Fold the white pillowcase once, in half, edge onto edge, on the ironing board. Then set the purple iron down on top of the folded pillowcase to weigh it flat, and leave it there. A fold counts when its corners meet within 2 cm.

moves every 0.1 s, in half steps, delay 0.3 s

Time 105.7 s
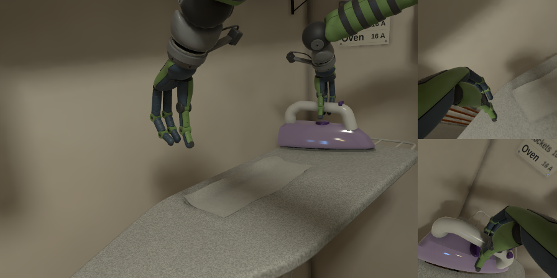C515 R584555522500600500557500582041t515502645i523557644m506557644e646471447 L484538411500600500572500431027t515480647i523438644m506438644e547460310

Ri500495500m500495500
Ri500495500m500495500
Ri500494500m500495500
Rt500505501i499497498m500499499
Rt501516502i497492495m500497497
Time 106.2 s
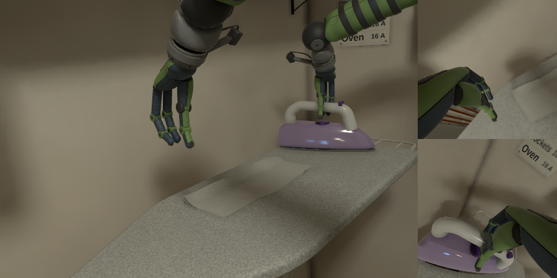C515 R584555522500600500557500582033t515502645i523549644m506549644e646471447 L484538411500600500572500431027t515480647i523438644m506438644e547460310

Rt501526503i496487492m499495496
Rt501525503i497486493m499493496
Rt501525502i496483492m499490496
R504494500t501522501i496482492
R504484500
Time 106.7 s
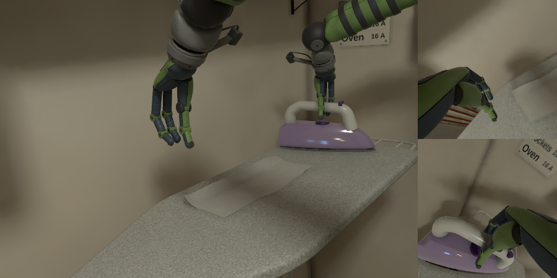C515 R584556522500600500556500583023t514509647i522547643m506547643e646471447 L484538411500600500572500431027t515480647i523438644m506438644e547460310

R504472500t502519500
R502452501
R501432498
R501418498
R501410498
